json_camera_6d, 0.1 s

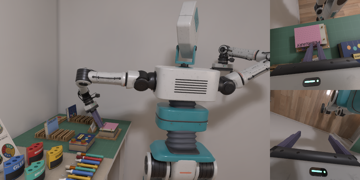R 588 -17 1376, -6 98 17, -100 -5 -8, 128. L -238 244 1376, 44 90 8, -14 16 -98, 18. Base. Camera 561, 6 -98 -17
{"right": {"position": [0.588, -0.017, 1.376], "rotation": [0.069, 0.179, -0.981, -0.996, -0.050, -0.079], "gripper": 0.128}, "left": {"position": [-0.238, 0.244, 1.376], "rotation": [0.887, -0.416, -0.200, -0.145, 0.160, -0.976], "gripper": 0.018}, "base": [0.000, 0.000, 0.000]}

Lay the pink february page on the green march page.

{"right": {"position": [0.588, -0.017, 1.376], "rotation": [0.069, 0.179, -0.982, -0.996, -0.050, -0.079], "gripper": 0.128}, "left": {"position": [-0.239, 0.252, 1.378], "rotation": [0.887, -0.417, -0.200, -0.145, 0.160, -0.976], "gripper": 0.031}, "base": [0.000, 0.000, 0.000]}
